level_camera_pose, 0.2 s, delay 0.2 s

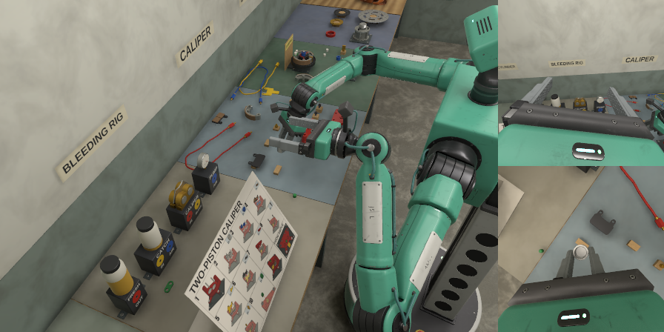R 70 967 1066, -37 92 -15, -38 0 92, 29. L 51 600 709, -90 7 44, 44 22 87, 110. Base. Camera 1099, -4 71 70, 100 6 0
R518742516463592485462500592029 L513650427410507544544522587110 B500500500

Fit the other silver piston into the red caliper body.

R537738535464592484460500591000
